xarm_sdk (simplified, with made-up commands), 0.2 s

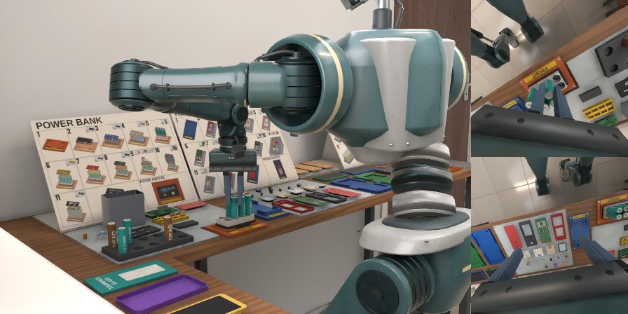R 347 -140 217, 0 0 -100, 0 100 0, 110. L 339 137 74, 0 -1 -100, 71 70 0, 17. Base. Camera -625 949 402, 75 -64 -17, -65 -76 -2
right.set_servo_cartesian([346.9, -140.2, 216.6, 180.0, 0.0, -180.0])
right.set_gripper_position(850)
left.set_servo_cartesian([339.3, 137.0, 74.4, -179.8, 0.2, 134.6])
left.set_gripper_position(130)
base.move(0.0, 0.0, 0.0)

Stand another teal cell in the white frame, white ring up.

right.set_servo_cartesian([346.9, -140.0, 216.7, 180.0, 0.0, -180.0])
left.set_servo_cartesian([339.1, 136.9, 71.7, -179.8, 0.2, 134.6])
left.set_gripper_position(0)
base.move(0.1, 0.0, 0.0)
